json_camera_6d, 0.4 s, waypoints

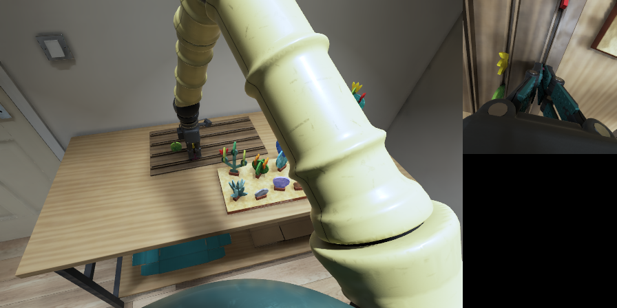R -150 -4 917, 0 70 72, 26 69 -68, 4. Base. Camera 701, 0 -70 -71
{"arm": {"position": [-0.150, -0.004, 0.917], "rotation": [0.966, -0.183, 0.180, 0.257, 0.691, -0.675], "gripper": 0.004}, "base": [0.000, 0.000, 0.000]}

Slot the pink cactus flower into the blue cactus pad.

{"arm": {"position": [-0.134, -0.027, 0.889], "rotation": [0.970, -0.175, 0.171, 0.245, 0.693, -0.678], "gripper": 0.000}, "base": [0.000, 0.000, 0.000]}
